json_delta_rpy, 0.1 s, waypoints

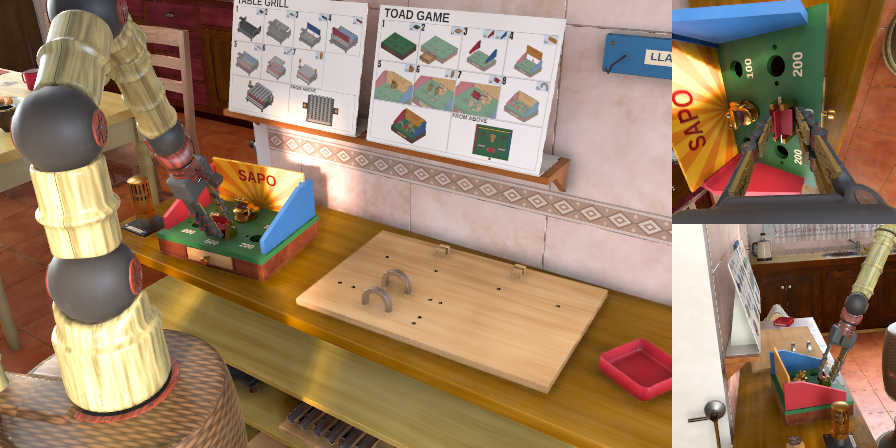R 616 104 100, 41 -10 -91, -88 22 -42, 39. Base. Camera -697 -598 829, 85 27 -46, 27 -96 -6

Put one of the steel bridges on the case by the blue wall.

{"arm": {"position": {"x": -17.0, "y": -2.9, "z": 33.2}, "rotation": {"roll": -0.1, "pitch": -1.0, "yaw": 0.0}}, "base": {"forward": -0.5, "left": -0.5, "turn_left": 0.0}}
